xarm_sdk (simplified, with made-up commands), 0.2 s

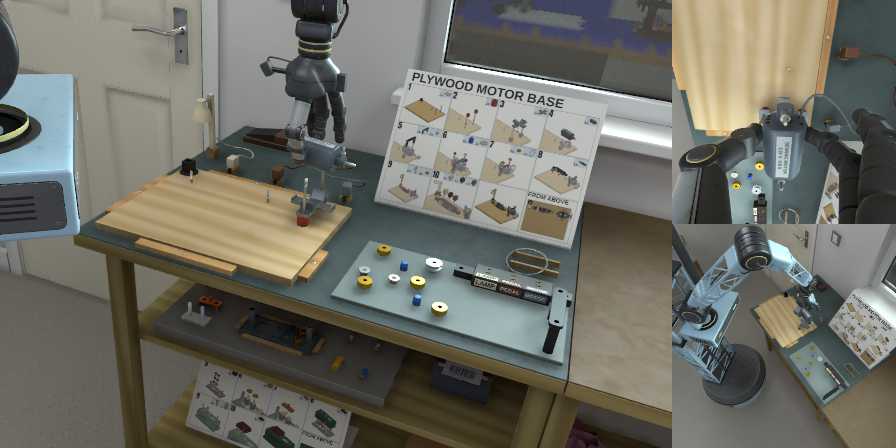R 579 317 154, 0 0 -100, 65 76 0, 49, tips 0 -37 175, 30 96 176, 0 35 178, -30 94 176. Base. Camera 206 -774 615, 33 81 -48, 94 -33 8
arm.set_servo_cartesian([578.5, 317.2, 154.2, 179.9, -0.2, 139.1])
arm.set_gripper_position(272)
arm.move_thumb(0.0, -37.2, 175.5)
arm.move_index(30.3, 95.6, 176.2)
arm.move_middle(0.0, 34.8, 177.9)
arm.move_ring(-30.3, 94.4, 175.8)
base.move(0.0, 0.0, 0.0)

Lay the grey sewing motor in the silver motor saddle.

arm.set_servo_cartesian([578.6, 317.5, 143.7, 179.9, 1.9, 138.8])
arm.set_gripper_position(190)
arm.move_thumb(0.0, -7.3, 165.3)
arm.move_index(30.3, 95.2, 176.4)
arm.move_middle(0.0, -12.2, 157.9)
base.move(-0.1, 0.0, 0.0)
